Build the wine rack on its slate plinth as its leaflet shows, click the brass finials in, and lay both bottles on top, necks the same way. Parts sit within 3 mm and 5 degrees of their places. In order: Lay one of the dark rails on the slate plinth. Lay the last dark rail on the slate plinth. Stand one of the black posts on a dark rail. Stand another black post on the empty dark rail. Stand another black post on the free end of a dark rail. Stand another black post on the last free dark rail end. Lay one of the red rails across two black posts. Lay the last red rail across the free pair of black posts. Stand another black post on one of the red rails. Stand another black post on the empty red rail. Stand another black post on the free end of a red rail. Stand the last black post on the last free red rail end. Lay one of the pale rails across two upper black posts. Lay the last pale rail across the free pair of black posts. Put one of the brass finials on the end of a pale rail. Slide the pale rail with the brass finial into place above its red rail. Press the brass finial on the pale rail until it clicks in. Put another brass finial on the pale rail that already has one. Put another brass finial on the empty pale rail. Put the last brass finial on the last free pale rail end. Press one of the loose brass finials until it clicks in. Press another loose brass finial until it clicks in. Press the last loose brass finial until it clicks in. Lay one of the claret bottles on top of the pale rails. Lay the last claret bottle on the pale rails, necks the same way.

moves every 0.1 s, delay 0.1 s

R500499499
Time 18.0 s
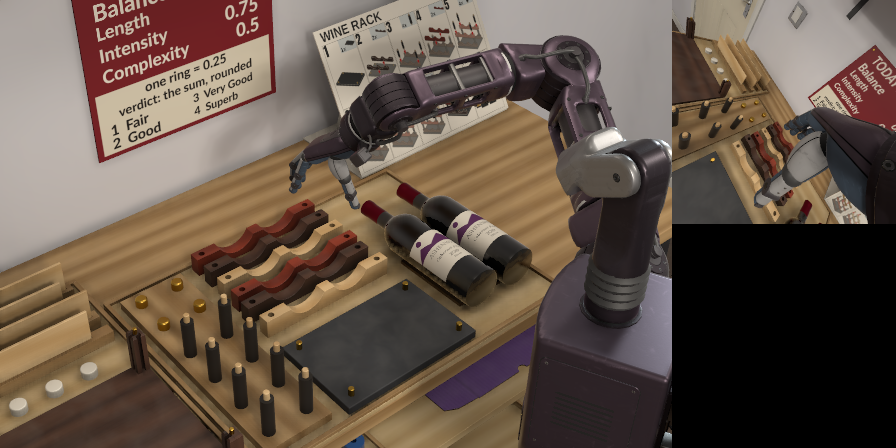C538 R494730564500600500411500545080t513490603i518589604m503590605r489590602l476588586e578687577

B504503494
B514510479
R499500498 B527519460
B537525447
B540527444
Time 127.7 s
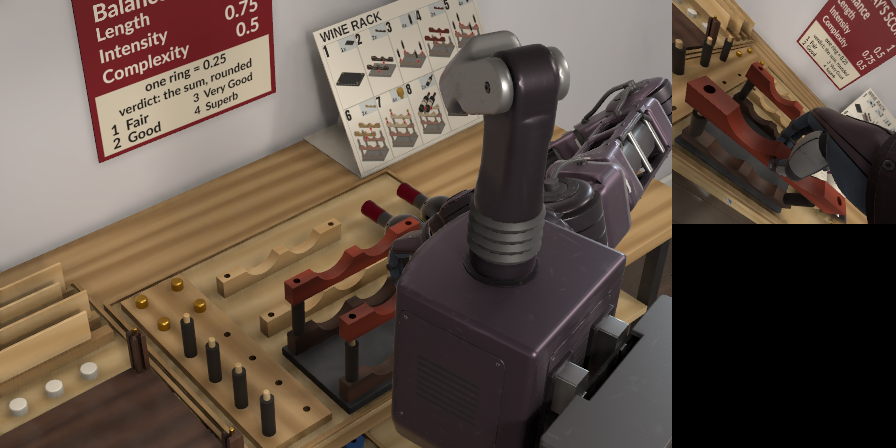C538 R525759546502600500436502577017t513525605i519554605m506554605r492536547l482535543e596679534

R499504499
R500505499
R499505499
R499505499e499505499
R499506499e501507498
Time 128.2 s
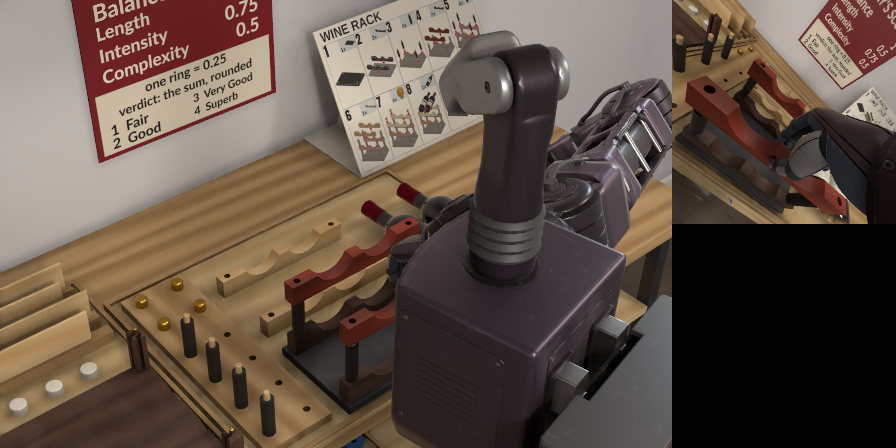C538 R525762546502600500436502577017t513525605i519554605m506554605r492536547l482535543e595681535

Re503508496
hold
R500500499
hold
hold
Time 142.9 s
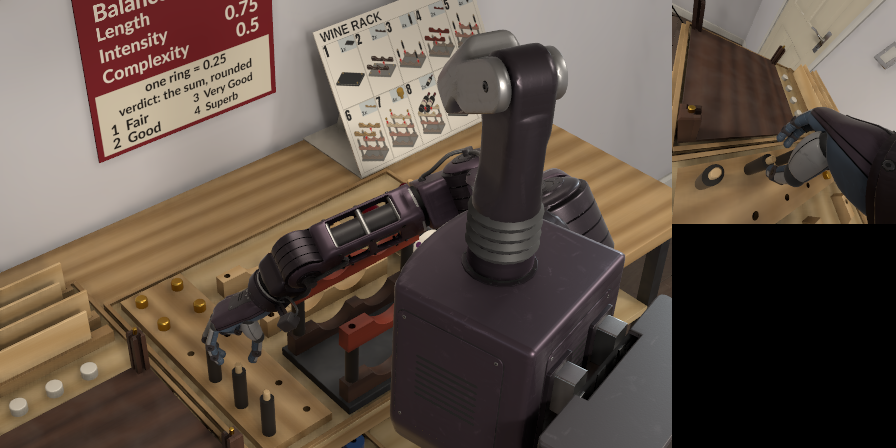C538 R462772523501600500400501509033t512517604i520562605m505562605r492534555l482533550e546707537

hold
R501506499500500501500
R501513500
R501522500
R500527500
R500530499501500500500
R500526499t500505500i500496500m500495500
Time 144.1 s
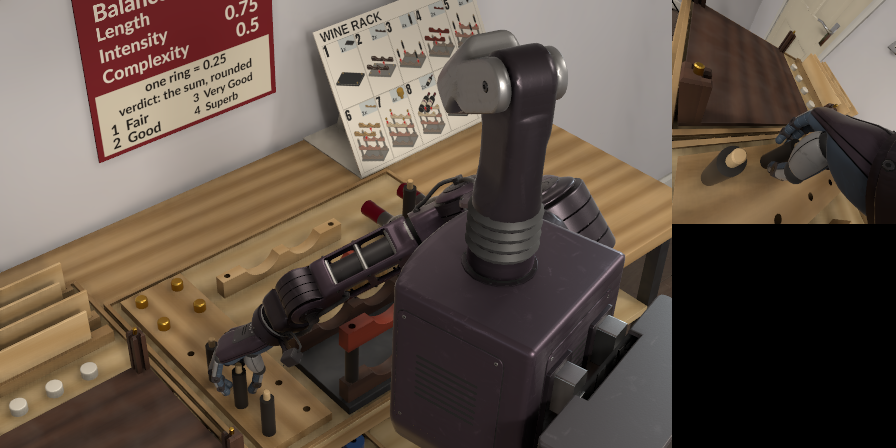C538 R462788523500600500400500509021t512522604i520557605m505556605r492534555l482533550e544715532

Rt500504500i500496500m500494500
Rt500499500i500496500m500499499
Ri500496500m500500499
Ri500496500
Ri500495500
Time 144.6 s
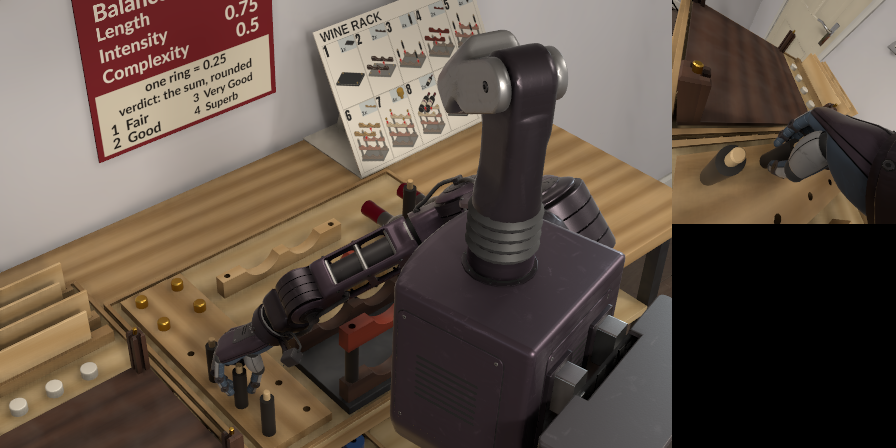C538 R462788523500600500400500509018t513522605i520551605m506553605r492534555l482533550e544715532

Ri500497500
Rt501507498i499499499m500498499l500500499
Rt501510498i499499499m500497499r500500498l500500498
Rt501509498
Rt500508499i499495499m500496499r500500497l501500498
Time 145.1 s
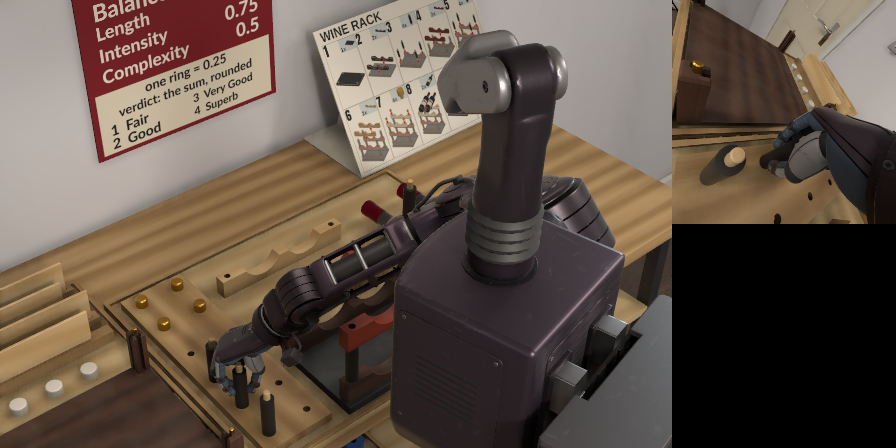C538 R462788523500600500400500509015t513524604i520551605m506553605r492534555l482533549e544715532

Rt500509498i499494498m499495498l501500498
Rm499494498r500500498
Rt501510497r500500498l500500498
R500498498m500495498r500500498l500500498
R500492498r500500498
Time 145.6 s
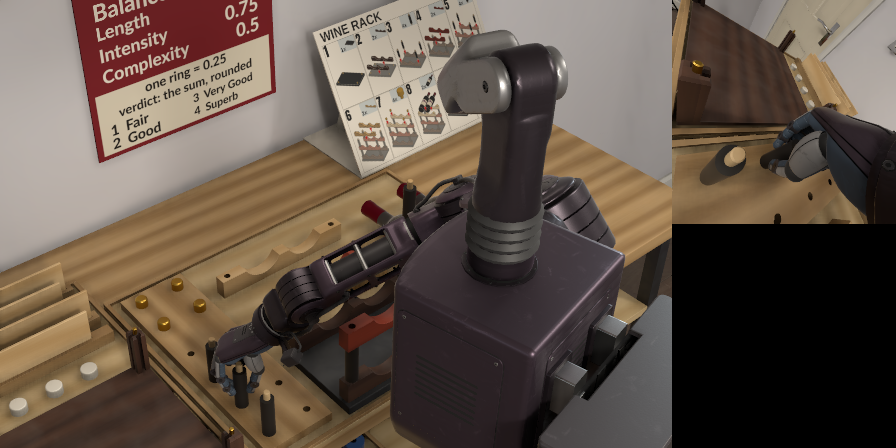C538 R462788523500600500400500509014t512524604i520549605m505552605r492533551l483533546e544715532

R501484499
R502471500500501500500r500500498l500501498
R505461501
R513453505500504500500
R523450510500506500500
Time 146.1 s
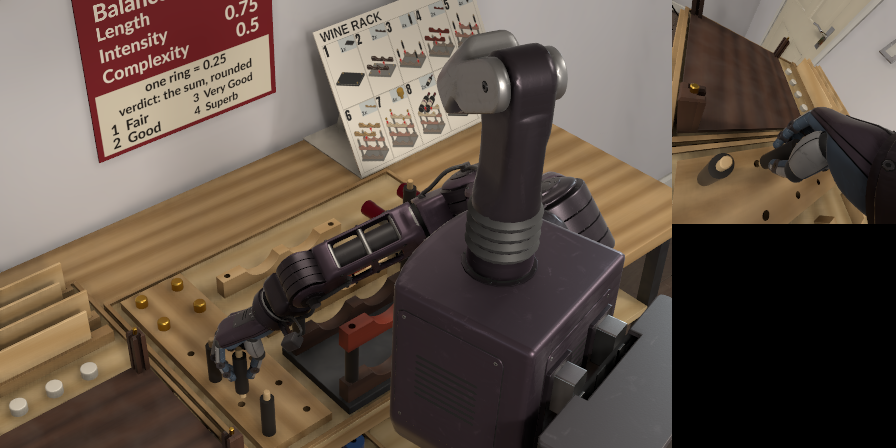C538 R463776524499600500400499510014t512524604i520550605m505552605r492533549l482534544e549708537

R534454515500509500500t501512497i499494498m500494498r500501499l500501499
R541461518500510500500t501514496
R547470520500512500500i498493498m500493497
R550476522499513499500r499501499
R553481523499514499500
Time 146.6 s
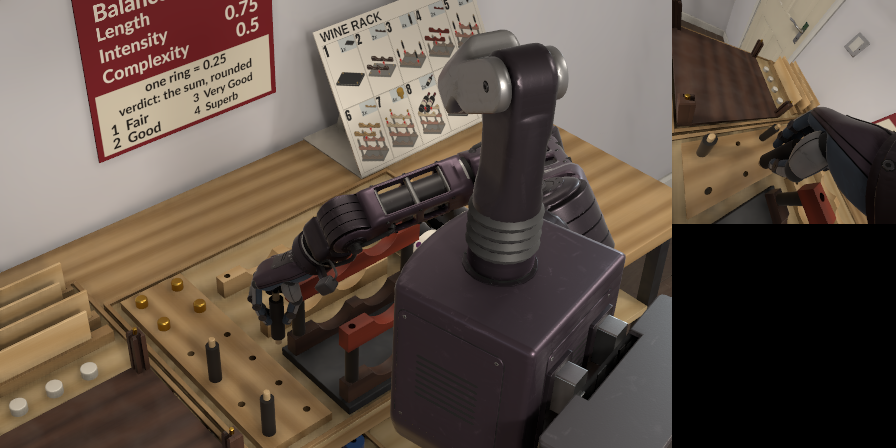C538 R481757532499600501404499526013t512525604i520549605m505552605r492534548l482535543e570696541

R553484524500514500500
R553487524500514500500
R554488524500514499500r500501500
R554487524500514499500
R553487524500514500500
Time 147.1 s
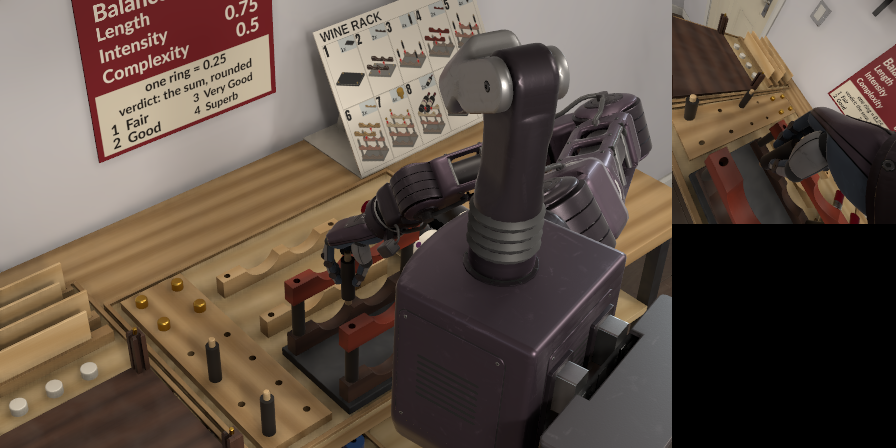C538 R507750545499600500412499548013t512525604i520549605m505552605r491535547l482535543e593682536

R553487524500515500500
R553487524500514500500
R553487524500514499500
R552488524500514499500e527474475
R546490521500513500500
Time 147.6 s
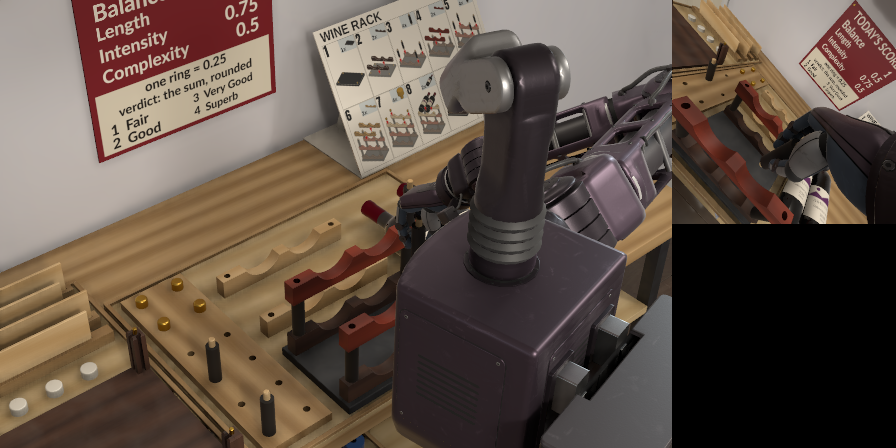C538 R533744557499600500426500568013t512525604i520549605m505552605r491535547l482535543e609667525

R538493518500510500500
R526502512500507499500
R515512507500504499500
R505517503
R501516501
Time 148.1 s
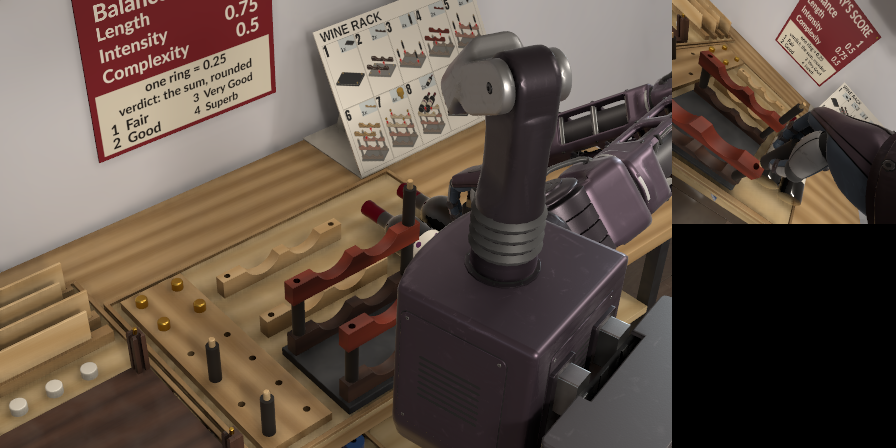C538 R548744564499600500436500577013t512525604i520549605m505552605r491535547l482535543e613664521

R498510499
hold
hold
R499499499
hold
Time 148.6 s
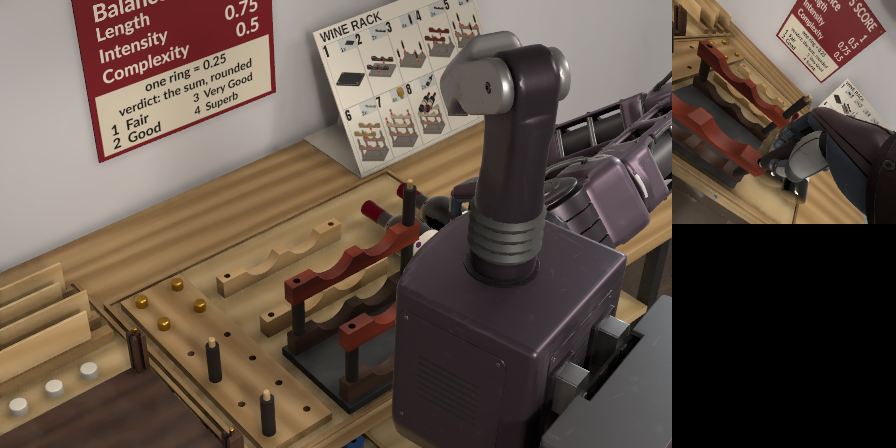C538 R548748564500600500436500577013t512525604i520549605m505552605r491535547l482535543e612665522

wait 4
R498500500
hold
hold
R499500499t500513496
hold
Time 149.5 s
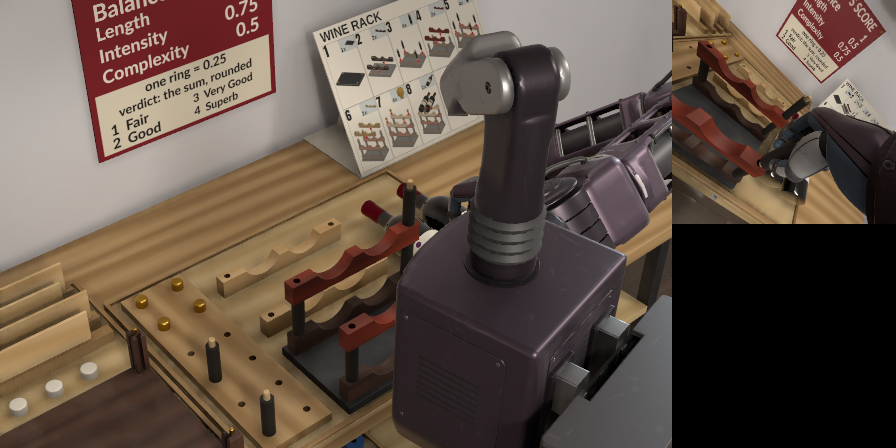C538 R548748564500600500436500577013t512525604i520549605m505552605r491535547l482535543e612665522

hold
hold
hold
hold
R498501499
R497502499500500501500
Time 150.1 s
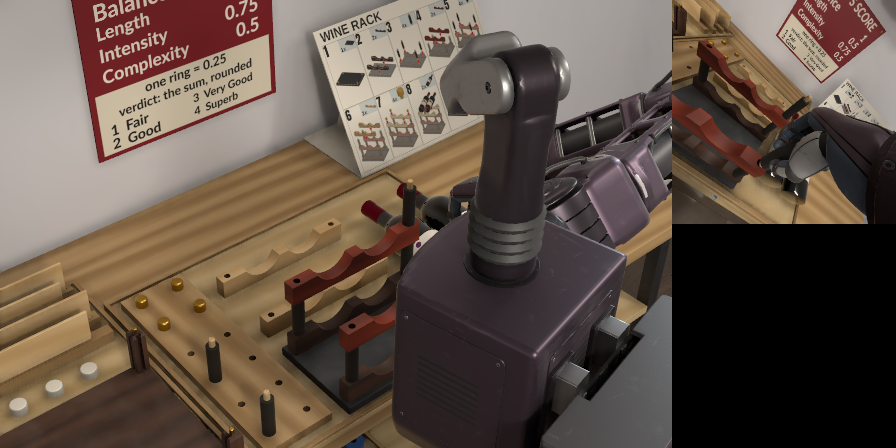C538 R547748564500600500436500577013t512525604i520549605m505552605r491535547l482535543e612665522

R497504500501500502500
R497503500
R498503500
R499502499
R500502499
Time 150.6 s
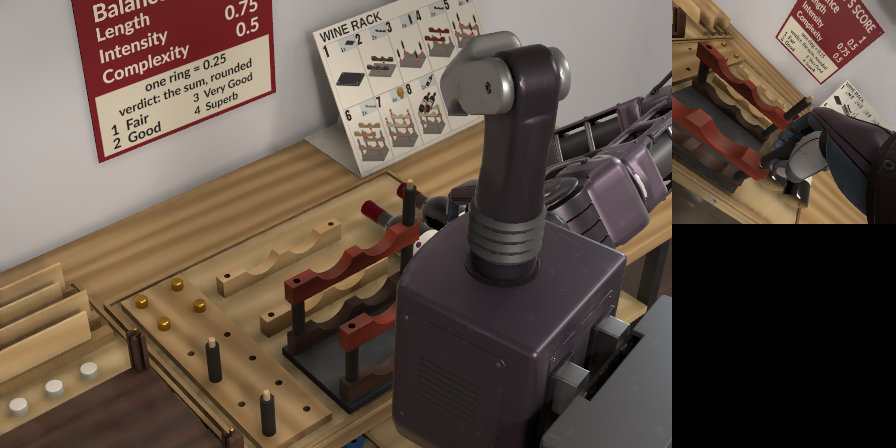C538 R547750564498600501436498577013t512525604i520549605m505552605r491535547l482535543e611666522

R500502499
R499503499
R499505499
R499506499
R499506499
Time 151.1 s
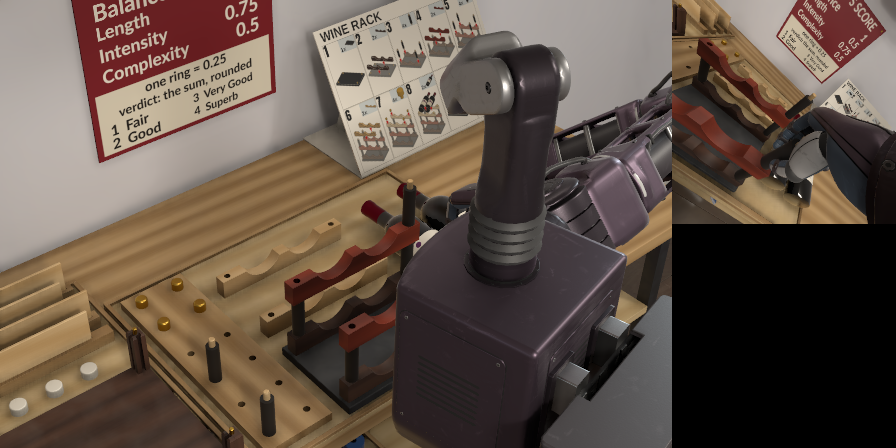C538 R547752564498600501436498577013t512525604i520549605m505552605r491535547l482535543e611667523

R498505499
hold
hold
R499500499
hold
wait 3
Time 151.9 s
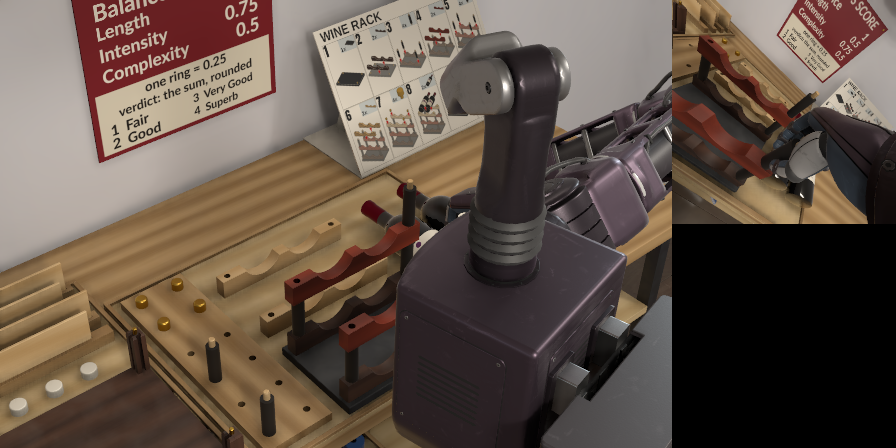C538 R547753564498600501436498577013t511525604i520549605m505552605r491535547l482535543e611668523

hold
R499499499t501508498i500497498m500496498
Rt500501500i500499500m500499500
Rt500498500i500502500m500502500
R499498500t500496500i500504500m500504500
R499492500t500492500i500512500m500509500r500500501l500500501
R500483499t501492500i500512500m500509500r500500503l500499503
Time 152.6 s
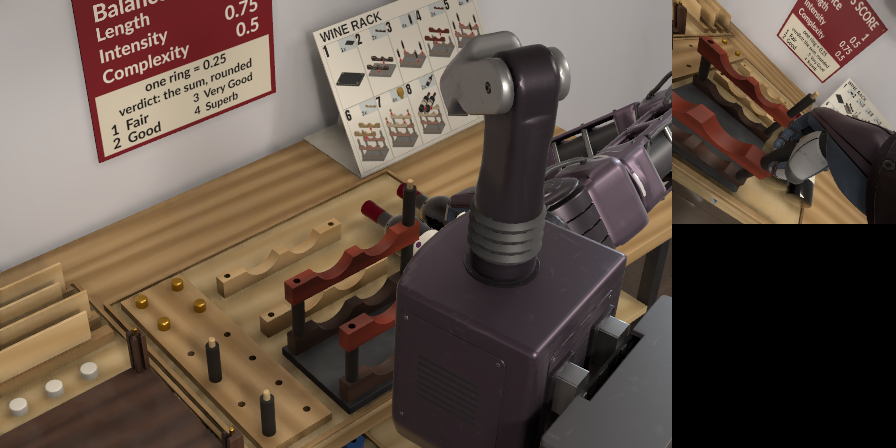C538 R547752564498600501436498577022t511520604i520554605m505557605r491535547l482535543e611667523

R499471498t501496500i500509500m500506500r500499503
R499462499i500503500m500502500r500499505l501499504
R496460498r500499504l500500503
R492465497r500500503
R481478494r500500502l500500501
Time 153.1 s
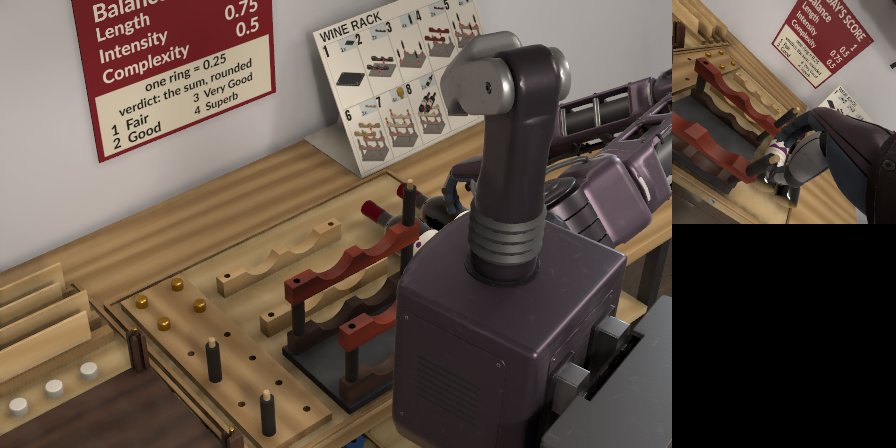C538 R546735564498600501436498577033t512516604i520562605m505562605r492534553l482534548e614659518

R468491491r500500502l500500501
R455505488
R448514486499500499500
R445519485
R445519485l501500501
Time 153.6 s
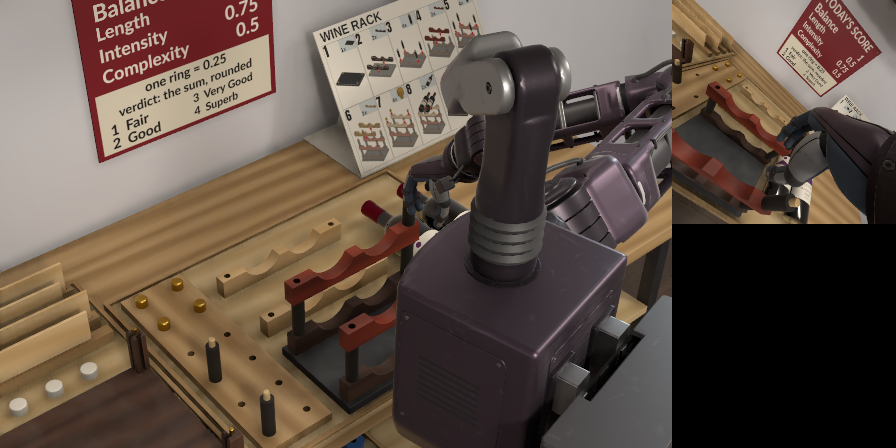C538 R526737558499600500436499577033t512516604i520562605m505562605r492534555l481534549e604671529

R445519484
R445519483
R445518484l500499500
R445519484l500499500e448535514
R446519484
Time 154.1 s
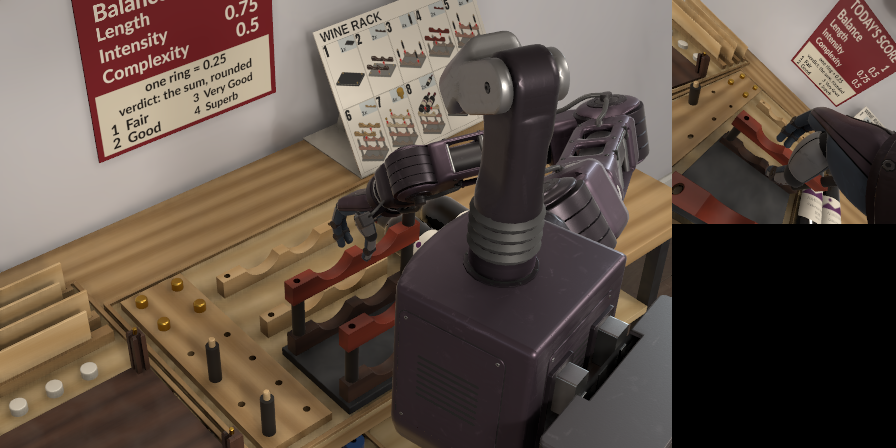C538 R500747551499600500436500577033t512516604i520562605m505562605r492534555l482533550e582690539

R446519483500500499500
R445519483
R445519483
R445519483e445518495
R446519483e443507495
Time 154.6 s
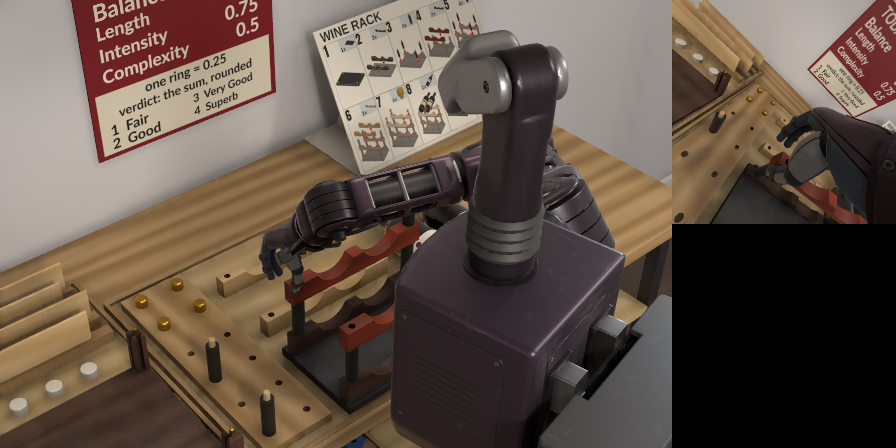C538 R473756543500600499436501577033t512516604i520562605m505562605r492534555l482533550e555703539

R448519484501500500500e444502493
R450520485
R460523488
R472525491
R486523494
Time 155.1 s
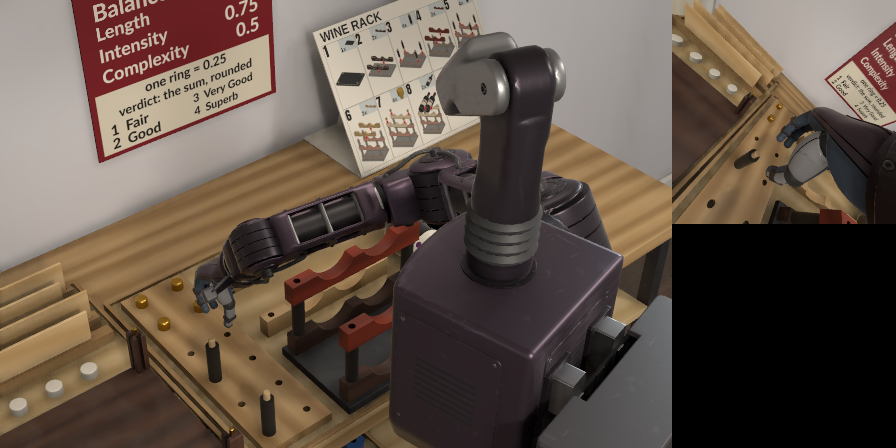C538 R452767537501600500436501577033t512516604i520562605m505562605r492534555l482533550e532707533

R495517497
R499509498
R500503499
R500500498500500500500
hold
hold
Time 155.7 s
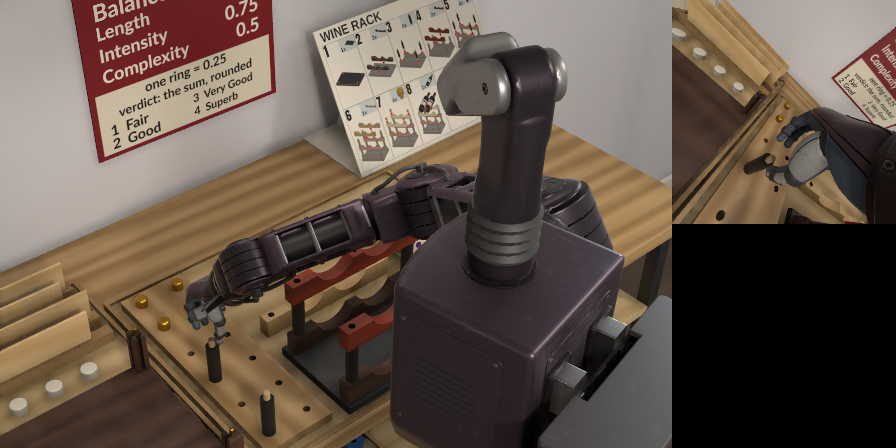C538 R450772536501600500436501577033t512516604i520562605m505562605r492534555l482533550e530709531

R500499499
R500500499
R500505499
R500513499
R501522499
R501528499
R501529499
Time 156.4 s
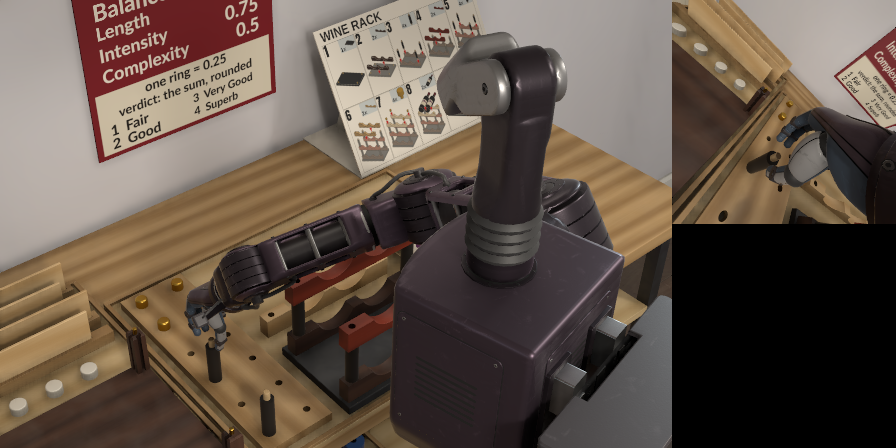C538 R451778537501600500436501577033t512516604i520562605m505562605r492534555l482533550e529713529

R500526498t500505500i500495500m500496500
R500519499
R500513498i500495500m500496500
Rt500504500i500495500m500496500
Rt500504500i500495500m500496500
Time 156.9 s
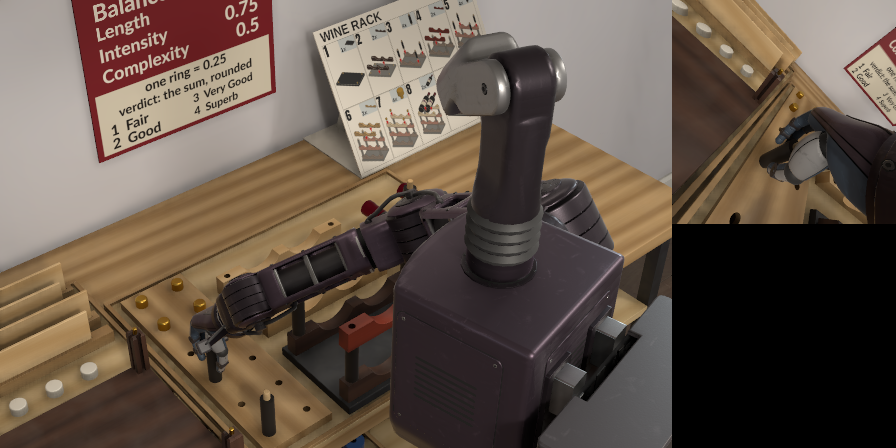C538 R451788536501600500436501577024t512521604i520557605m505558605r492534555l482533550e528716525

R500499499t500504500i500495500m500496500
Rt500504500i500495500m500496500
Rt500504500i500495500m500495500
Rt500501500i500499500m501500500
Rt501507498i499497499m500498499
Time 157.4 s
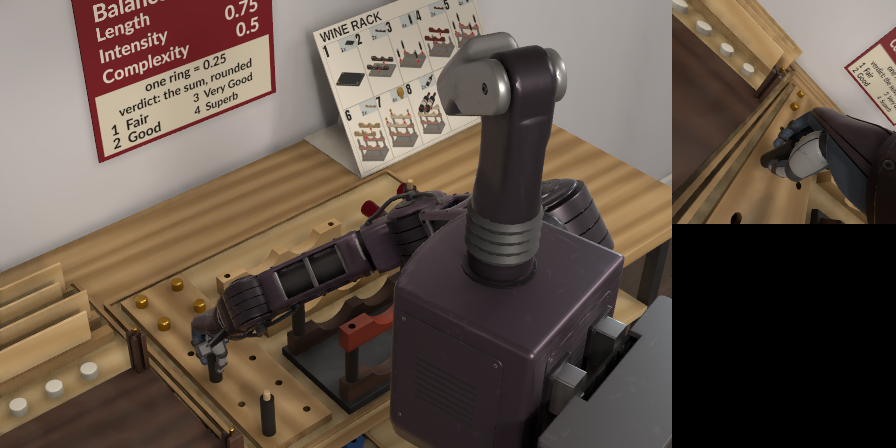C538 R451788537500600500436500577016t512524605i520551606m505553606r492534555l482533550e528716525

Rt501513496i499495498m500496498r500500497l500500498
Rt502515495i498493497m499493497l501500498
hold
Rt502514496i499492498m499492497r500500498l501501498
R501499498i499492498m500492497r500500498
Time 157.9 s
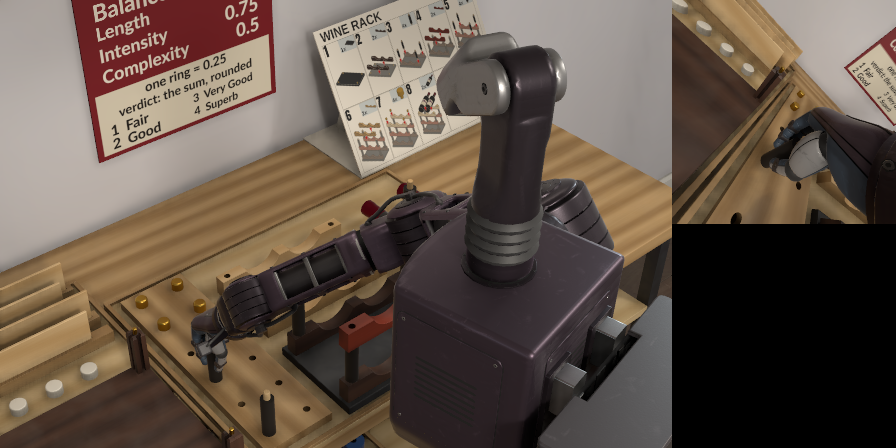C538 R451788537500600500436501577013t513526604i520551605m505554605r492534553l483533548e528716525

Rt501514496r500500498l500500498
Rr500500498l500500498
hold
Rr500500498l500500498
hold
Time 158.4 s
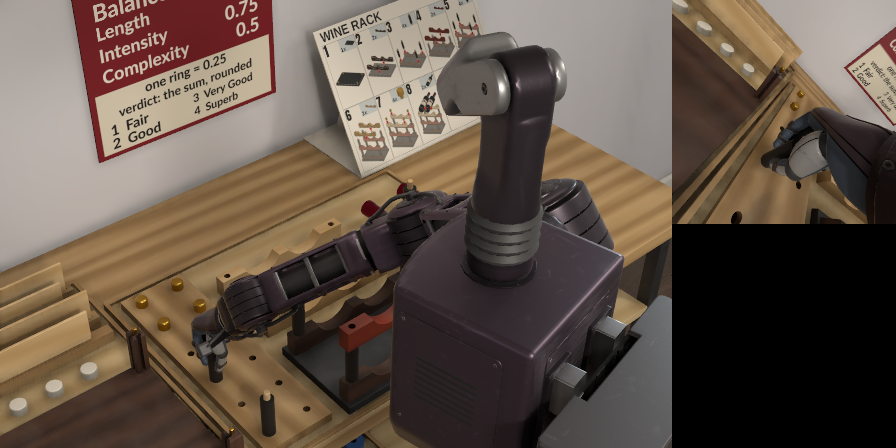C538 R451788536500600500436500577013t512526604i520550606m505554605r492534549l482533544e528716525

R500496499
R500489499r500501498l500501499
R501478499
R502468499
R506458501
R512451505
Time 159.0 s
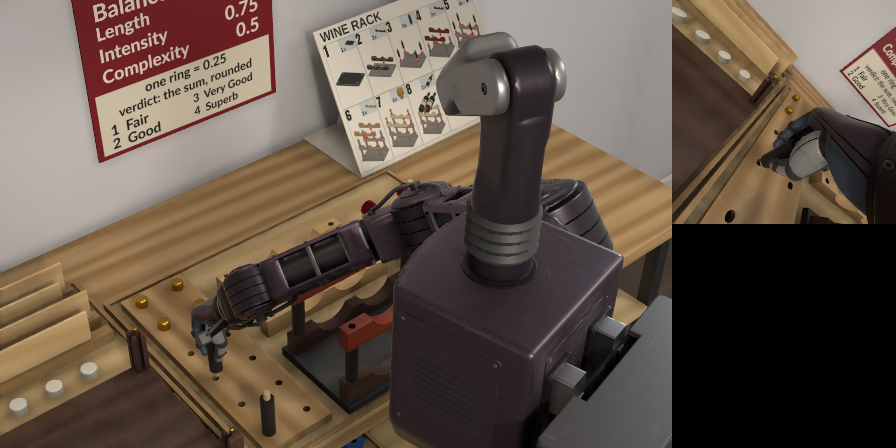C538 R451779537500600500436500577013t512526604i520550606m505554605r492535547l482534543e530711530

R520448510r499501500l500501500
R528451513500500500500
R534456516
R538460518
R540463519
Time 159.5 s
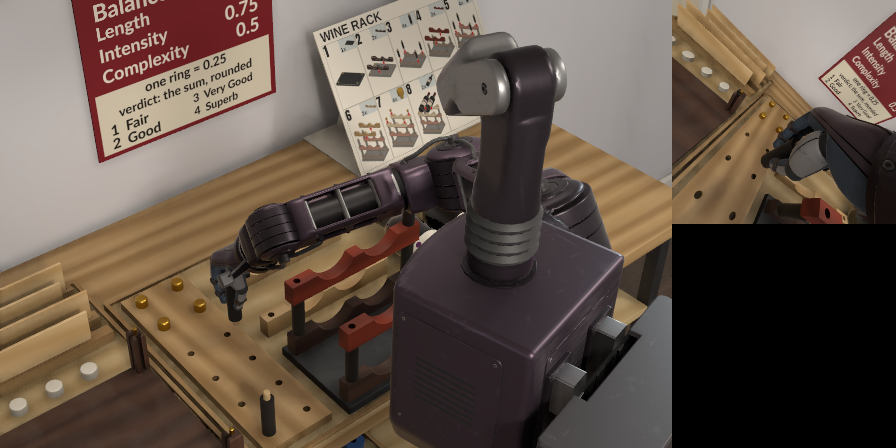C538 R463757543500600500436500577013t512526604i520550606m505554605r491536547l482535543e546699540

R540467519
R536470518
R529477514
R521488509
R513502506
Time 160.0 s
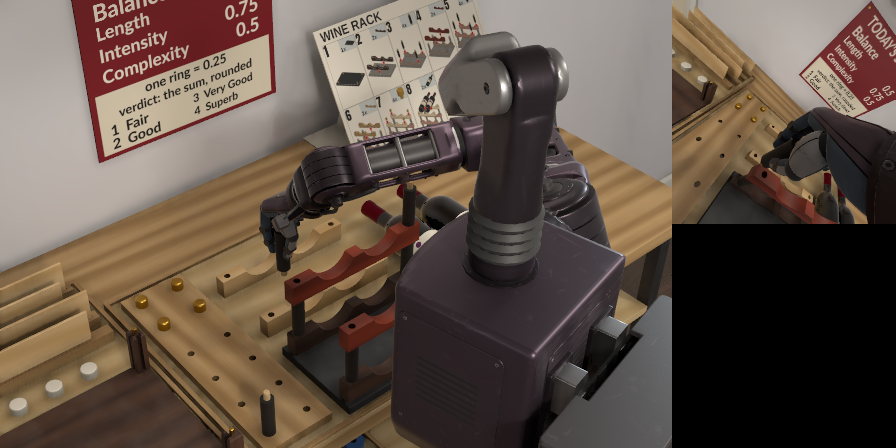C538 R480743552500600500436500577013t512526604i520550606m505554605r491536547l482535543e563690543

R507512503
R503516501
R501512499
hold
hold
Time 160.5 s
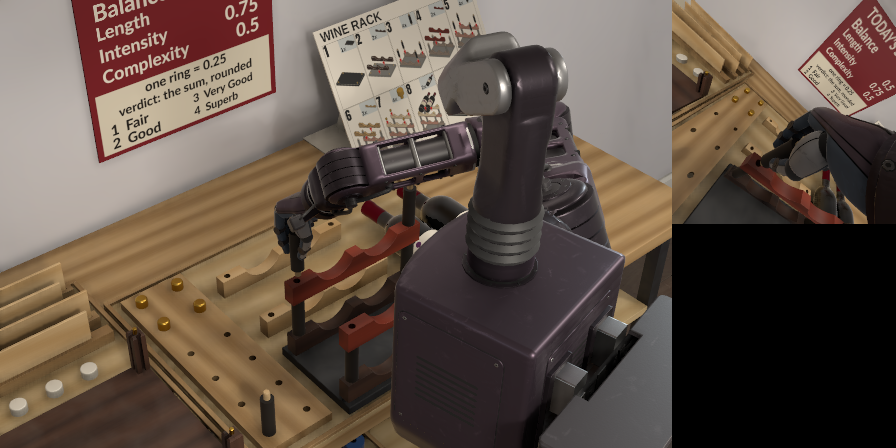C538 R483748553500600500436500577013t512526604i520550606m505554605r491536547l482535543e565692543

hold
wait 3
R499501499
R498503499
R498504499
R498503498
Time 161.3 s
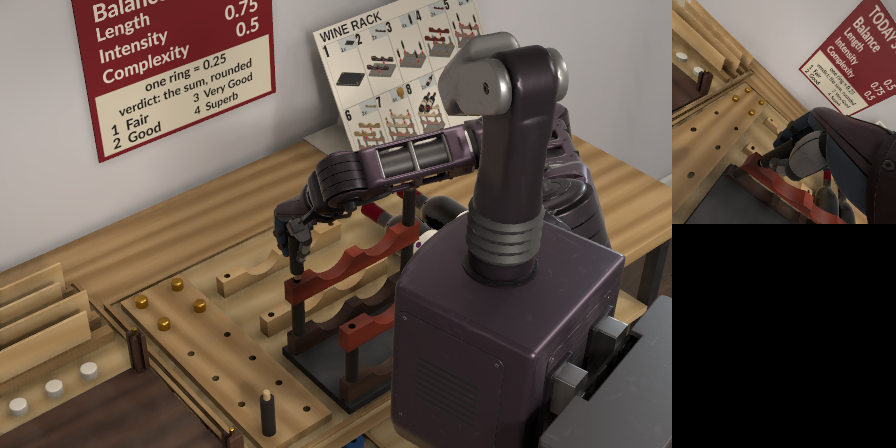C538 R482749553500600500436500577013t512526604i520550606m505554605r491536547l482535543e564692543

R499503498
hold
R500502499
R500502499
R500503499
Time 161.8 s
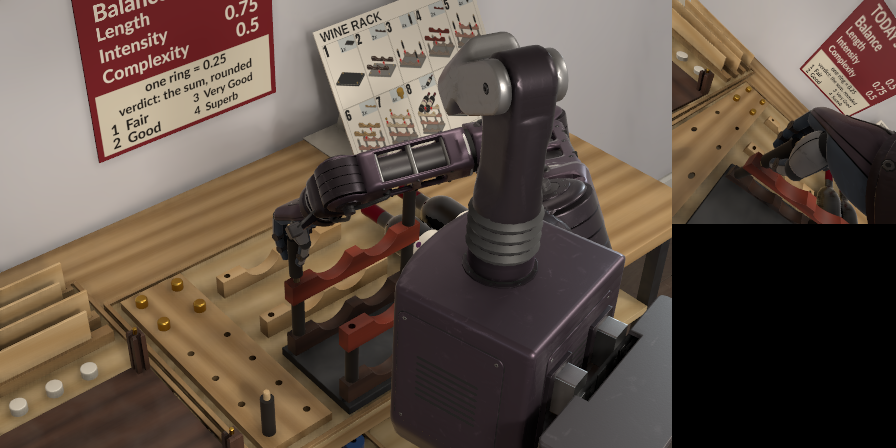C538 R482750553500600500436500577013t512526604i520550606m505554605r491536547l482535543e564693542

R500504498
R500506498
R500506498
R500504499
R500502499
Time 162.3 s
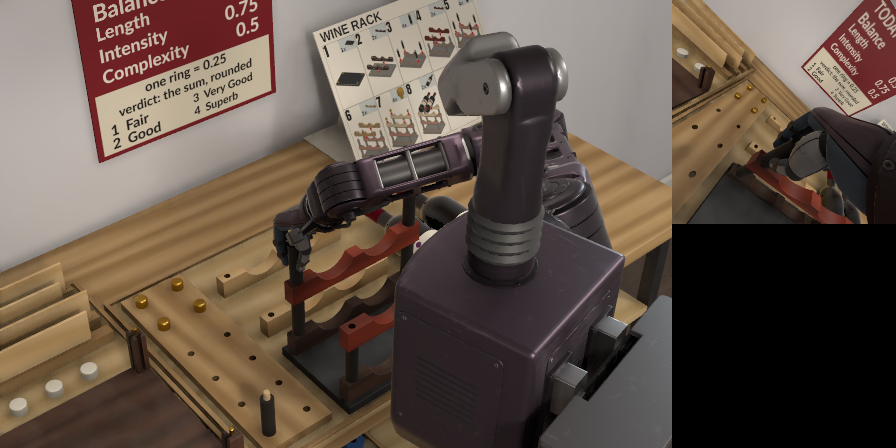C538 R482753553500600500436500577013t512526604i520550606m505554605r491536547l482535543e563694542

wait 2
R500499499t501507498i499496499m500496499
Rt501500500i500499500m500499500
Rt500498500i500502500m500502500
R500498499t500496500i500504500m500504500
R500491499t500491500i501513500m500510500r500500501l500500501
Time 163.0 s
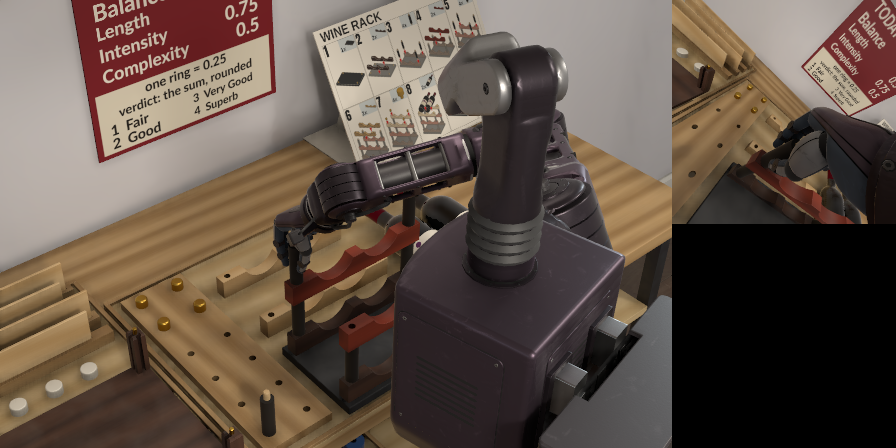C538 R482753553500600500436500577017t513524605i520551606m505555605r491536547l482535543e564694542

R500482499i500511500r500499504l501498504
R499469498t500495500m500504500r500499503l500499503
R500461498500499500500i499502500r500499505l501498504
R499459495500497500500r500499504l500499503
R498467492500495500500r500499504l501499503
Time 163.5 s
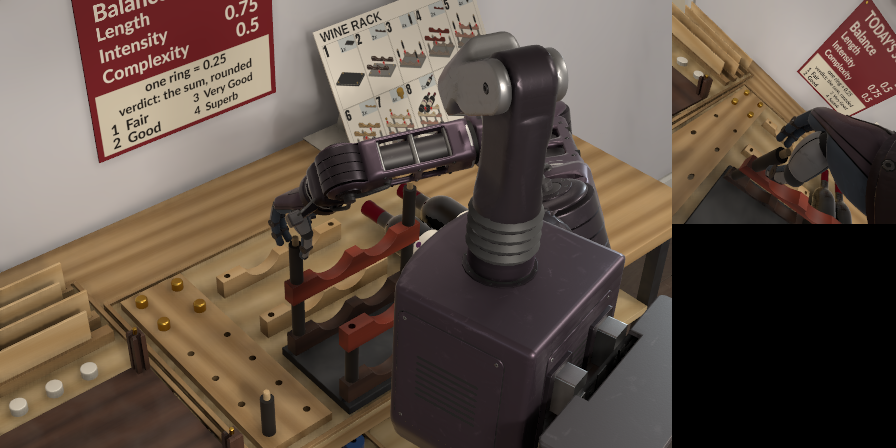C538 R482740553500600500436500577034t512516605i520563606m505562605r491534552l482533547e565689543

R496481484500490500500r500500502
R495495478500486500500r500500501
R494507472499482500500l500500501
R494513470500480500500
R493517468500479500500
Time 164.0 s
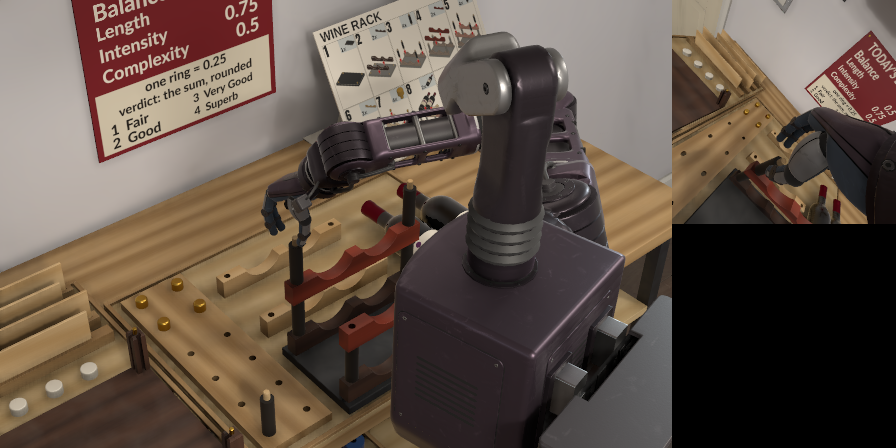C538 R480736544500600499421500561033t512516605i520563606m505562605r491534555l482533550e565688543

R493518469500479500500
R493518469499479500500
R493518469500479500500
R493519468500480500500
R493520469500480500500
